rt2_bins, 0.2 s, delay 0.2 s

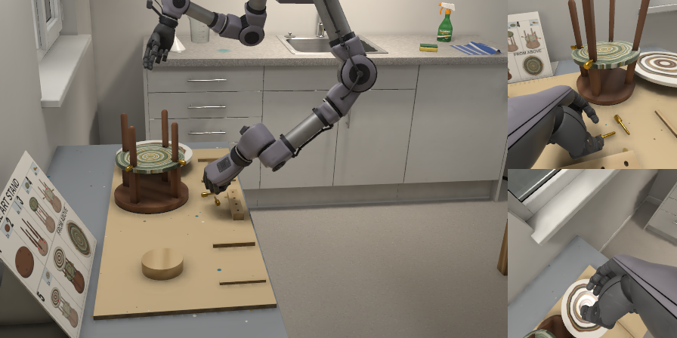R 430 -187 1144, 22 73 -65, 34 -68 -65, 27, tips 16 26 124, 22 68 126, 5 67 125, -11 40 66, -27 38 59. L 245 223 874, -3 -46 -89, -98 -14 11, 12, tips 15 -27 124, 22 -64 125, 5 -43 74, -11 -40 66, -27 -38 59. Base. Camera 405 1841 1629, -15 -91 -39, -99 15 3

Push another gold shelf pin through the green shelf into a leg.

0 128 128 128 128 128 128 184 128 128 128 128 128 128 128 128 128 128 128 128 128 128 128 128 128 117 127 127 125 235 128 129 128 128 126 129 128 128 129 128 128 129 128 128 129 128 128 128
